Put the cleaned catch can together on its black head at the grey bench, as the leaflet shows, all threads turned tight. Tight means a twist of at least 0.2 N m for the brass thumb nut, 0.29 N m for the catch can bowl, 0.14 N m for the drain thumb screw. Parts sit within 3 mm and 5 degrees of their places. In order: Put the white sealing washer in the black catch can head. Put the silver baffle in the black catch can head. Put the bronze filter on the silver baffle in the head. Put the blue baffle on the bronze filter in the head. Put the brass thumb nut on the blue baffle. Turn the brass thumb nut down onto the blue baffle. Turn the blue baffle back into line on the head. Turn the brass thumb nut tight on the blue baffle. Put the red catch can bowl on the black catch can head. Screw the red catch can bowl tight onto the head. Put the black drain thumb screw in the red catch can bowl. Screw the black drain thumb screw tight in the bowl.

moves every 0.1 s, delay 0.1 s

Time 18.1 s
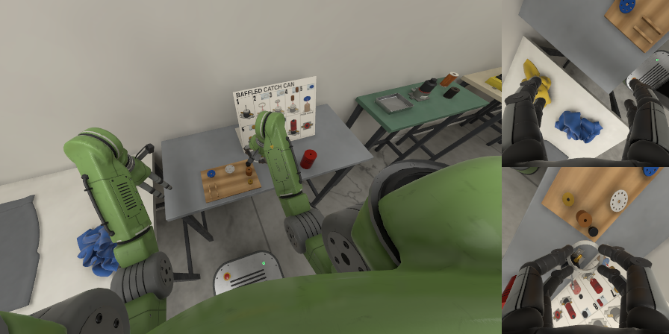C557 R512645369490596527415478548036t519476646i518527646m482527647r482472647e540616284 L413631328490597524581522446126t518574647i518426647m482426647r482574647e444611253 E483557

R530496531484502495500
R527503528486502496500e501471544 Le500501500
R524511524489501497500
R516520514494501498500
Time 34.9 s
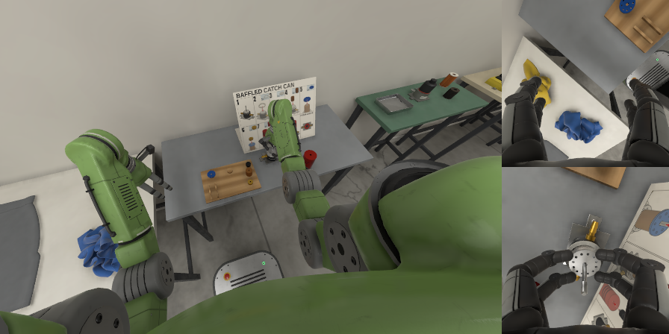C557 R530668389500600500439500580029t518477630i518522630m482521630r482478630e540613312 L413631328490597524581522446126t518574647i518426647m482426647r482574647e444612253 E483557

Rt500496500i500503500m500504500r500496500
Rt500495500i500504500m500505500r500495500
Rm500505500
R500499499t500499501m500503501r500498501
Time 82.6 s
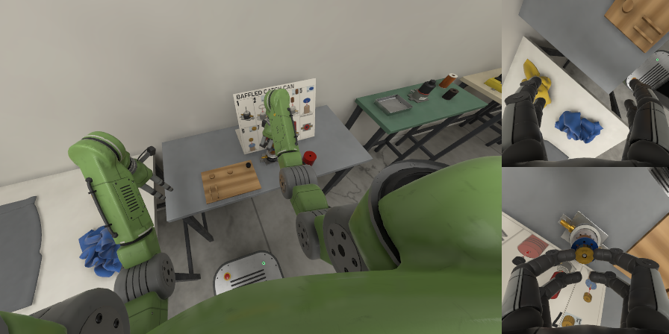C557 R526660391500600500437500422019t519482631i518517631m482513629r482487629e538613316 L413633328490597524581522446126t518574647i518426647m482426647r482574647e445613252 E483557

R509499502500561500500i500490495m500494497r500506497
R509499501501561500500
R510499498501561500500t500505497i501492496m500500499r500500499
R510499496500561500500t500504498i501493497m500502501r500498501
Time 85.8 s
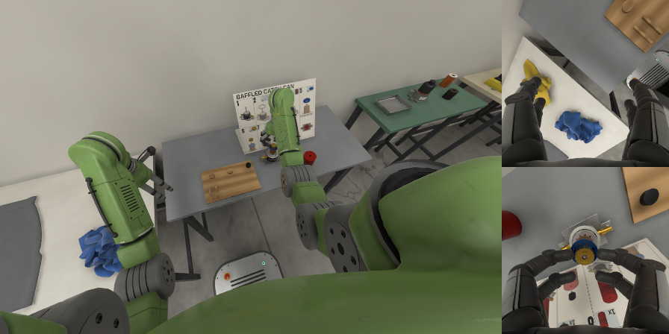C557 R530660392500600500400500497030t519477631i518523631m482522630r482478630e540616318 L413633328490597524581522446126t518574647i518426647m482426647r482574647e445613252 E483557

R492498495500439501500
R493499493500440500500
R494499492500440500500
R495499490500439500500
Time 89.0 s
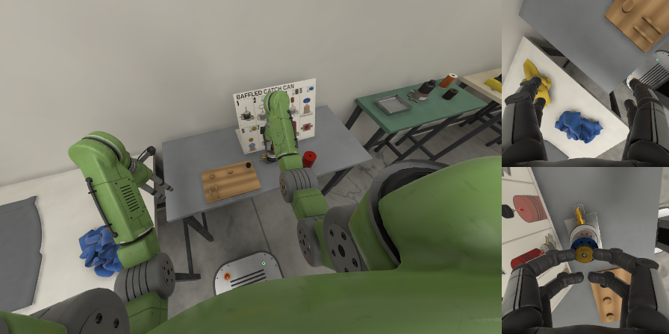C557 R525660388500600500500500400019t519482631i518517631m482511629r482489629e538613313 L413633328490597524581522446126t518574647i518426647m482426647r482574647e445613252 E483557

R505500507500561500500t500503499i500495498m500501500r500499500
R506499506500561500500t500505498i500494498m500498499r500502499
R508500505500561500500t500506497i500492497m500496498r500504498
R509500503500561500500i500491496m500495498r500505498
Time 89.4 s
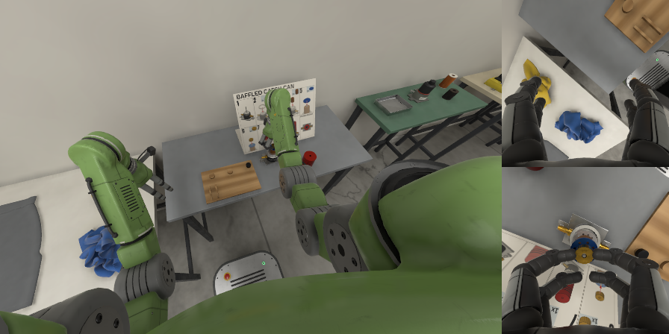C557 R527660392500600500422500438019t519482631i518517631m482512629r482488629e538615317 L413633328490597524581522446126t518574647i518426647m482426647r482574647e445613252 E483557

R510499500500561500500
R510499498500561500500m500499499r500501499
R510499496500561500500t500504498i500492497m500501500
R509499494500561500500i500493498m500502501r500498501
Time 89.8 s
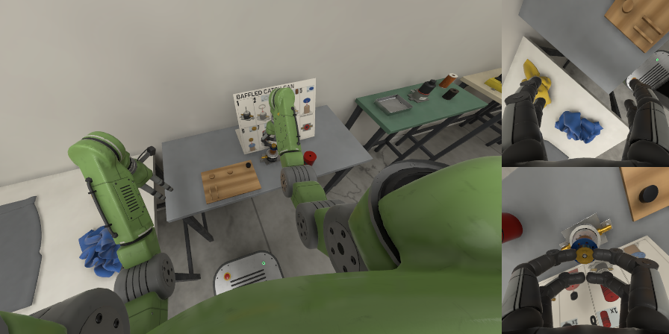C557 R531660392500600499403500522018t519482631i518517631m482508628r482492628e540617318 L413633327490597524581522446126t518574647i518426647m482426647r482574647e445613252 E483557

R508500492500561500500t500503498i500494497m500503501r500497501
R506500491500560500500t500502499i500495498r500497502
R504500490500560500500m500503501r500497501
R502499489500560500500
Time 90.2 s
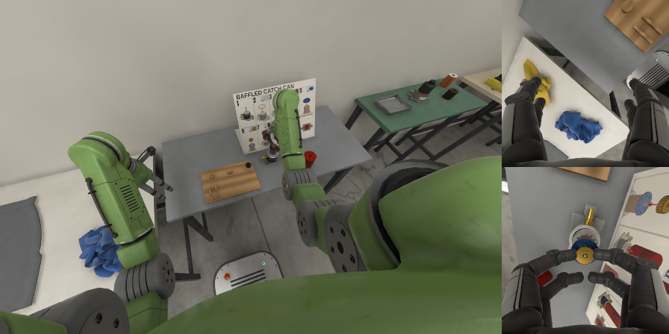C557 R534660390500600500457500590019t519482631i518517631m482511628r482489629e541620317 L413633327490597524581522446126t518574647i518426647m482426647r482574647e444613252 E483557

R501499490500555500500t500503498i500493497m500500501r500500499
R499500491500546500500t500503499i500494498m500499500
R499500494500527500500t500501500i500498500r500501500
Rt500499500i500501500m500500499r500499500
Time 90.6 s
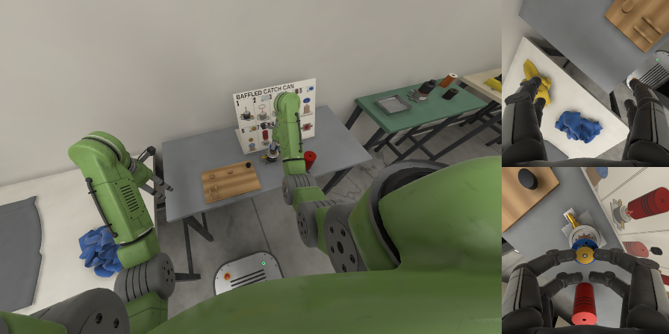C557 R534660387500600500528500596019t519482631i518517631m482512629r482488628e542624315 L413633328490597524581522446126t518574647i518426647m482426647r482574647e445613252 E483557

R500499498t500498500i500501500m500502500r500498501
Rt500498500i500502500m500503500r500497501
Rt500497500i500502500m500504500r500497500
Rt500495500i500506500m500508501r500492501
Rt500497500r500492501
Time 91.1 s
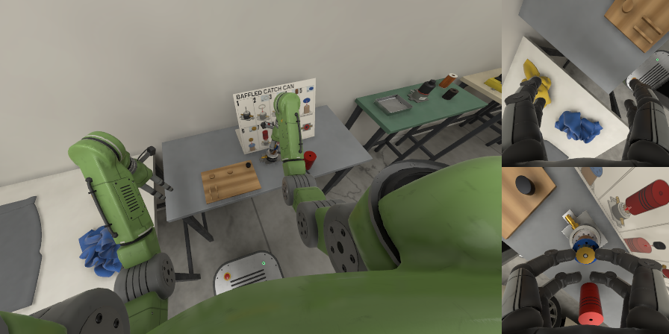C557 R534660387500600500531500595024t519480631i518520631m482514629r482486629e541624314 L413633328490597524581522446126t518574647i518426647m482426647r482574647e444613252 E483557

Ri500506500m500506501
Rm500504501r500496501
hold
hold
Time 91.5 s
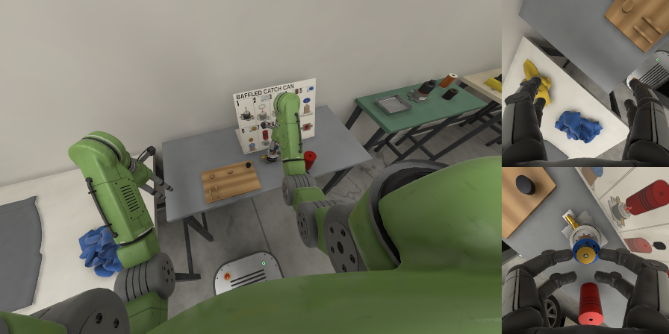C557 R534660387500600500531500595033t519477631i518525631m482521630r482479630e541624314 L413633328490597524581522446126t518574647i518426647m482426647r482574647e444613252 E483557

R500499499500497500500i500499499
R501499502500482500500i500497500
R501499504500464500500i500496500
R500499506500450500500t500501500
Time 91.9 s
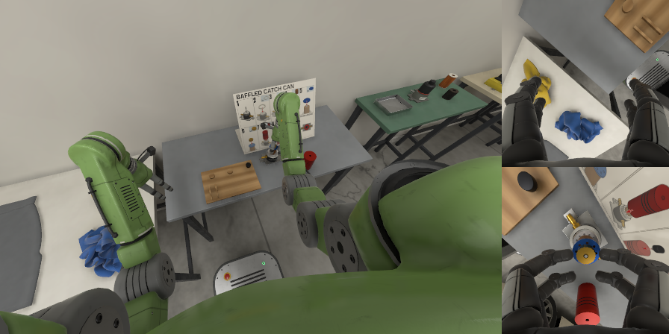C557 R534660387500600500521500598033t519477631i518526630m482522630r482478631e541623315 L413633328490597524581522446126t518574647i518426647m482426647r482574647e444613252 E483557

R498499507500443500500
R496499508501440500500t500502499i500497499
R495498507501439500500i500496499
R493499504500439500500
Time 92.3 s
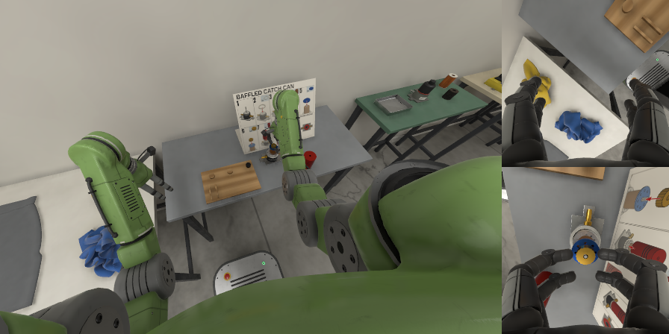C557 R533660390500600500444500583032t519476631i518524631m482522630r482478631e541620317 L413633328490597524581522446126t518574647i518426647m482426647r482574647e444613252 E483557

R492499503500440500500
R491499501501440500500i500496498
R491498499501439500500t499503498i500495498
R491499496500439500500
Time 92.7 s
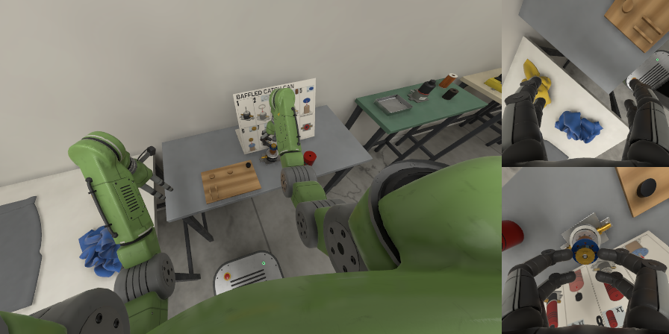C557 R530660392500600500400500509032t519476631i518524631m482522630r482478631e540617318 L413633328490597524581522446126t518574647i518426647m482426647r482574647e445613252 E483557

R492499495500440500500
R493499493500440500500t500504498i500495498
R494499492500439500500i500494498
R495499491500439500500t501505498
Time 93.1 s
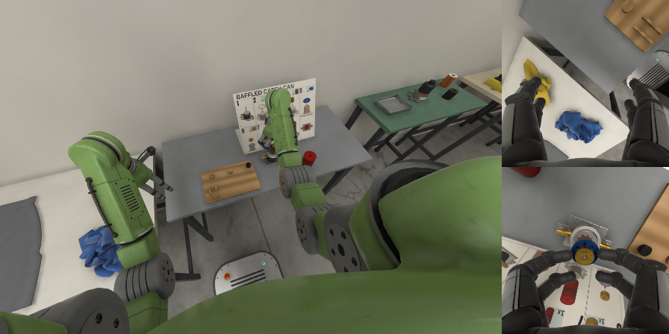C557 R527660391500600500431500428032t518476631i518524631m482522630r482478631e538615317 L413633328490597524581522446126t518574647i518426647m482426647r482574647e445613252 E483557

R497499490500439501500
R500499489500439501500
R502499489500439500500t500506498
R504499490500439500500i500493497
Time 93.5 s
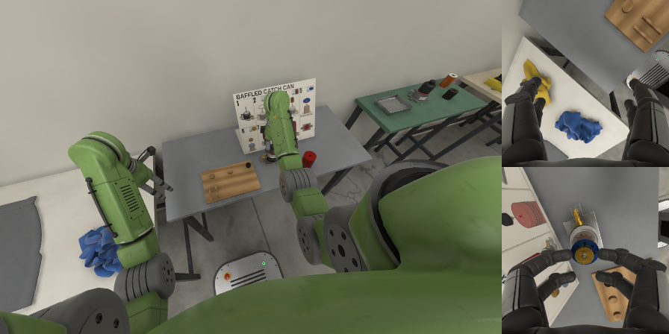C557 R525660387500600500514500401032t519476631i518524631m482522630r482478631e538614313 L413633328490597524581522446126t518574647i518426647m482426647r482574647e444613252 E483557

R505499491500440500500
R507499492500440500500t500507497
R508499494500440500500
R509499496500439500500
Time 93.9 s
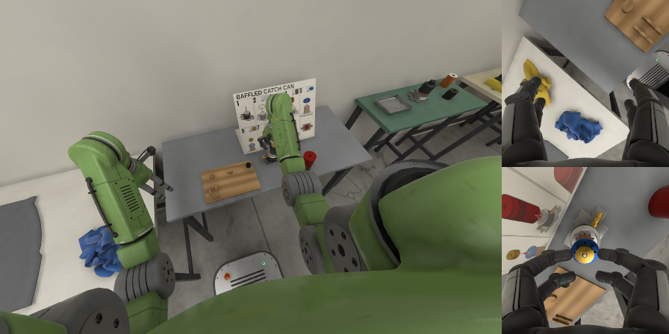C557 R528660384500600500586500449032t518476631i518524631m482522630r482478631e539611309 L413633328490597524581522446126t518574647i518426647m482426647r482574647e445613252 E483557

R510499498501440500500t500504498i500496498m500498500r500503500
R509499500500445500500t500501499i500498499m500495500r500505500
R507499501500454500500e503488502 Le500501501
R504499501500473500500i500499499m500495500r500505500
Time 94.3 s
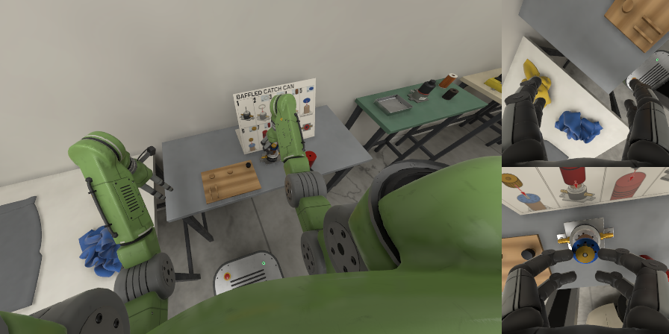C557 R531660384500600500595500532032t518477631i518525631m482521630r482480631e541608308 L413633328490597524581522446126t518574647i518426647m482426647r482574647e445613252 E483557

R501499500500490500500i500498499m500499500r500501500
Rt500504499i500494498m500496498r500505498
R500499499t500507497i500489495m500492495r500509495
Rt500505500i500496500m500498500r500502500
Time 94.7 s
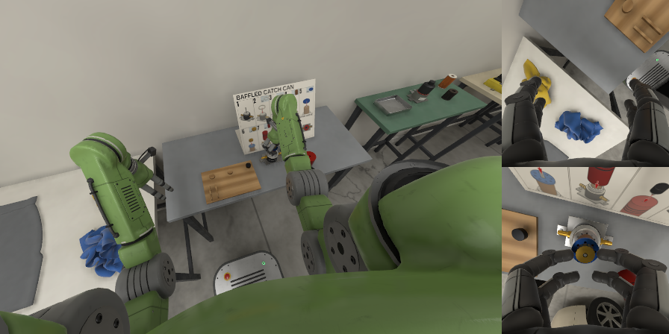C557 R532660384500600500584500554028t518478630i518522630m482517630r482484630e541606308 L413634328490597524581522446126t518574647i518426647m482426647r482574647e444614253 E483557

Rt500504501i500502502m500500502
Rt500499501i500501501m500503502r500498502
R500499498t500499499i500499499m500500499r500500499
R501498499i500499498
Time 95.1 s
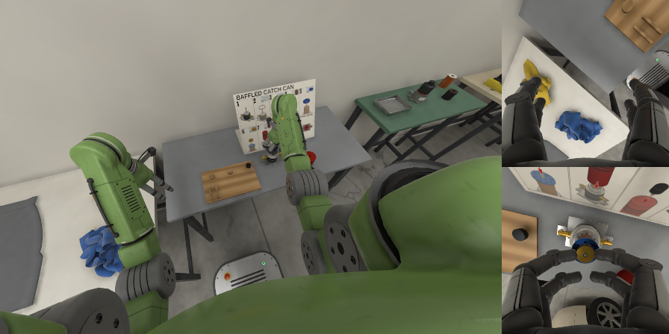C557 R532660384500600500584500554022t518482630i518520630m482514630r482487630e541606308 L413634328490597524581522446126t518574647i518426647m482426647r482574647e444614253 E483557

Rt500499499i500500499m500500498r500500498
R500499499t500498500i500501499m500502499r500499499
Rt500504501i500499501m500501502r500498502
Ri500497502
